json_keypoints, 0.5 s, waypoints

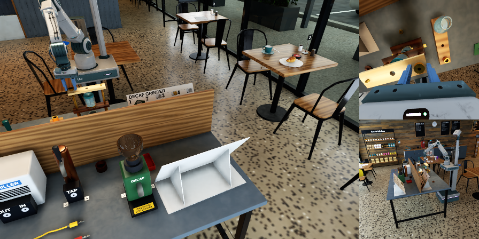R 559 -110 315, 0 0 -100, -22 -97 0, 38. Base. Camera 1904 9 949, -75 31 -58, 38 92 -1
{"arm": {"points": [559.3, -109.4, 434.7, 565.3, -81.2, 314.7, 552.4, -138.1, 314.8]}, "base": [0.0, 0.0, 0.000]}

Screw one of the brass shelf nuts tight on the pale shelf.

{"arm": {"points": [558.3, -109.0, 434.6, 559.2, -97.1, 314.5, 556.6, -121.5, 314.6]}, "base": [-0.1, 0.0, 0.001]}
